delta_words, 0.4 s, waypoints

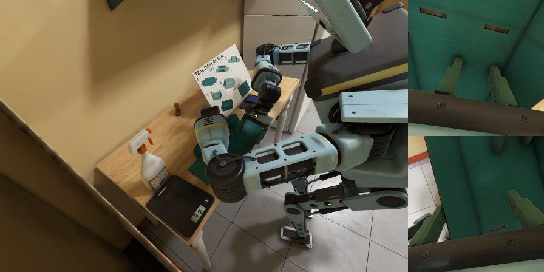R 134 609 606, -40 88 -26, -70 -11 70, 93. L 4 642 594, 14 98 15, -74 0 67, 40. Base. Camera 658, -8 69 72, 99 12 0

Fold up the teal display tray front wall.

R left 46 up 7 away 37 tipnear 4 ccw 3 tipright 5 close 1 L down 15 tipaway 0 B500500500
